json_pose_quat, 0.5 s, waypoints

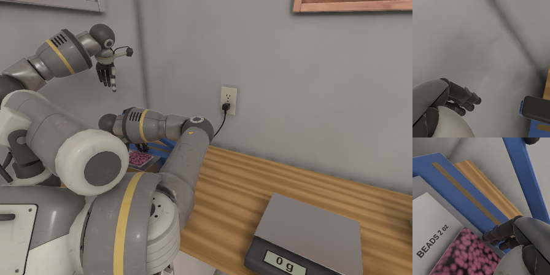R 762 -13 875, 0 -1 -100, 91 -42 1, 81, tips 13 -15 101, 17 90 104, 4 94 102, -11 95 99, -23 91 84. L 833 55 1140, 0 0 -100, -91 -42 0, 81, tips 13 10 103, 18 -89 104, 3 -89 105, -11 -90 102, -24 -88 86. Camera -14 -283 1331, 90 -3 -43, -2 -100 2
{"right": {"position": [0.762, -0.013, 0.875], "rotation": [0.005, 0.841, 0.541, -0.001], "gripper": 0.081, "thumb": [0.013, -0.015, 0.101], "index": [0.017, 0.090, 0.104], "middle": [0.004, 0.094, 0.102], "ring": [-0.011, 0.095, 0.099], "little": [-0.023, 0.091, 0.084]}, "left": {"position": [0.833, 0.055, 1.140], "rotation": [0.001, -0.844, 0.536, 0.001], "gripper": 0.081, "thumb": [0.013, 0.010, 0.103], "index": [0.018, -0.089, 0.104], "middle": [0.003, -0.089, 0.105], "ring": [-0.011, -0.090, 0.102], "little": [-0.024, -0.088, 0.086]}}

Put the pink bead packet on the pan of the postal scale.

{"right": {"position": [0.762, -0.013, 0.867], "rotation": [0.005, 0.841, 0.542, -0.002], "thumb": [0.013, -0.015, 0.100], "index": [0.018, 0.098, 0.099], "little": [-0.024, 0.093, 0.082]}, "left": {"position": [0.834, 0.055, 1.140], "rotation": [0.002, -0.842, 0.539, 0.000]}}
